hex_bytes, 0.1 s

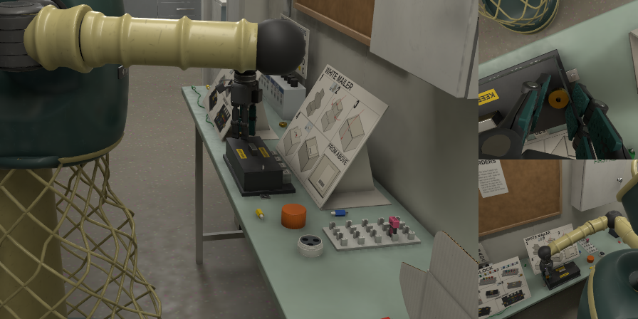R 27 592 1648, 0 100 0, 43 0 90, 34. Camera 1532, 1 38 92, 100 -2 0

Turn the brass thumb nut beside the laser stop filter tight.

8008008008007FE58FB2C
